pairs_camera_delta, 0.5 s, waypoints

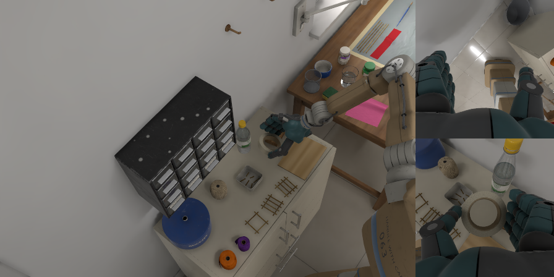R 277 12 1748, -62 42 66, 4 -83 56, 103, tips 0 -66 181, 43 63 184, 14 63 184, -14 63 184, -43 63 184. L 3 731 1179, 13 53 84, -9 -84 54, 156, tips 0 97 180, 43 -93 183, 14 -93 183, -14 -93 183, -43 -93 183. Camera 1653, -12 -53 -84

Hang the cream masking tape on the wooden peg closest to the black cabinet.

R: position x=-17 y=-87 z=-93 rotation rx=+1.9 ry=-19.7 rz=+28.7 grip=-15 thumb thumb_x=+0 thumb_y=+17 thumb_z=+0 index index_x=+0 index_y=-7 index_z=+0 middle middle_x=+0 middle_y=-7 middle_z=+0 ring ring_x=+0 ring_y=-8 ring_z=+0 little little_x=+0 little_y=-8 little_z=+0 | L: position x=+0 y=+0 z=+0 rotation rx=+0.0 ry=-0.1 rz=+0.1
